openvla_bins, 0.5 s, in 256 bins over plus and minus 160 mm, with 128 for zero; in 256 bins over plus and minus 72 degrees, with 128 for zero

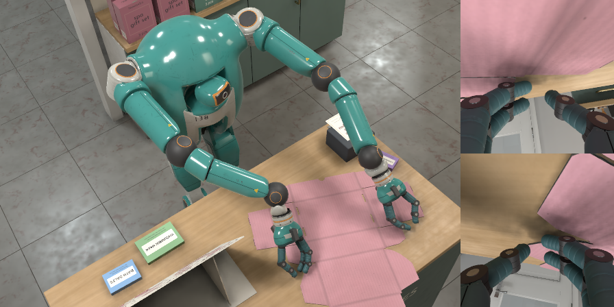R 198 339 1561, 29 95 14, 84 -32 43, 14, tips 0 -17 146, 12 13 145, -12 15 147. L 547 209 1631, 53 84 8, 84 -54 11, 16, tips 0 17 146, 12 -14 146, -12 -16 146. Base. Camera 1459, -8 -63 -77

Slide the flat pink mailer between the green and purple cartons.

94 104 146 130 131 142 36 128 128 128 128 131 129 128 128 128 81 119 139 134 132 136 35 128 128 128 128 127 129 128 129 128 128 128 128
